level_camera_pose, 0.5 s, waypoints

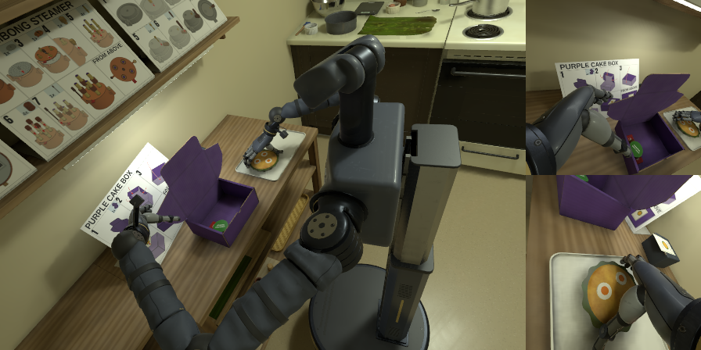R -185 934 1025, 0 100 -1, -93 0 -36, 96, tips 15 -37 106, 21 130 107, 4 130 108, -13 131 104, -31 125 83. L -452 669 571, 35 67 65, 88 0 -48, 96, tips 15 12 123, 21 -106 124, 4 -106 125, -13 -107 122, -28 -104 102. Base. Camera 950, -15 70 70, 98 20 0
R454734506500600499407500464096t500500500i500500500m500500500r500500500l500500500 L387667393535567565588500452096t500500500i500500500m500500500r500500500l500500500 B500500500

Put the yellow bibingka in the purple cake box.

R454735506500600500407500464096t500511509i500488510m500488510r500488510l503490511
